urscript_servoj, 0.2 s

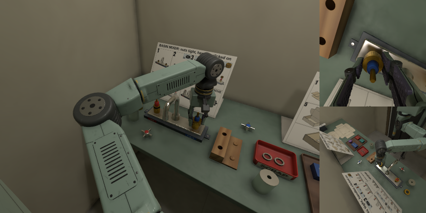R joints -69 99 80 102 80 98 118, 700 145 72, 0 1 -100, -46 89 0, 39. Torso joints 584. Base. Head 31 40. Camera 229 44 524, 66 40 -64, 52 -86 0
servoj([-1.1988, 1.7195, 1.3956, 1.7801, 1.3937, 1.7097, 2.0594])
rq_move(172)
set_torso([0.584])
set_base([0.000, 0.000, 0.0000])
set_head([0.5437, 0.6907])

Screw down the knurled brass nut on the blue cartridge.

servoj([-1.1963, 1.7101, 1.3884, 1.7769, 1.3977, 1.7202, 2.2178])
rq_move(202)
